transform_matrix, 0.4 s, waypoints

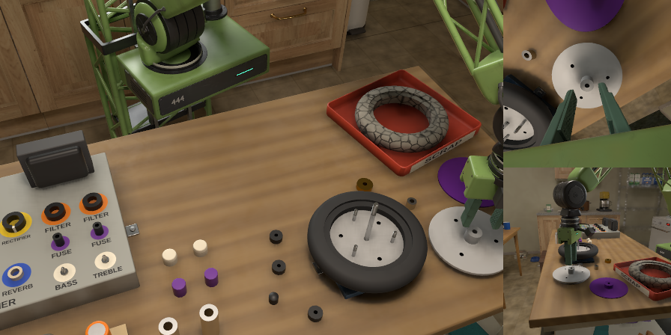R 900 125 60, 0 0 -100, 65 76 0, 38. Base. Camera 1106 -507 769, -55 40 -73, 58 81 0
matrix: -0.759 0.651 -0.001 0.900 0.651 0.759 -0.003 0.125 -0.002 -0.003 -1.000 0.060; gripper: 0.038
base: 0.000 0.000 0.000

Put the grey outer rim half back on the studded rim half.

matrix: -0.759 0.652 -0.001 0.900 0.652 0.759 -0.003 0.125 -0.001 -0.003 -1.000 0.020
